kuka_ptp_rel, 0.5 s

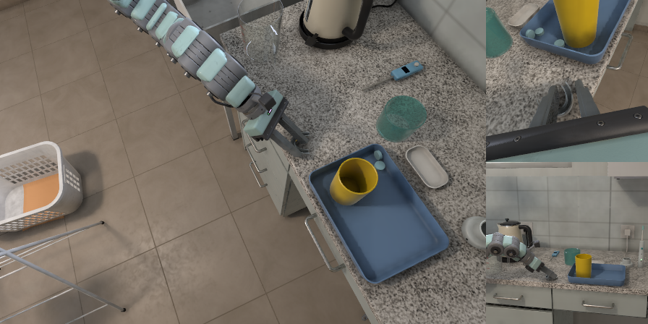R joints -13 4 -12 29 -2 -28 151, 675 281 31, 59 46 -67, 61 -79 0, 29. Torso joints 401. Base. Camera 923 79 695, -38 8 -92, 41 91 -8

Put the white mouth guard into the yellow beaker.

PTP_REL {A1 0.52, A2 0.15, A3 -0.05, A4 -0.75, A5 0.13, A6 0.81, A7 -0.21}
GRIP(8.7)
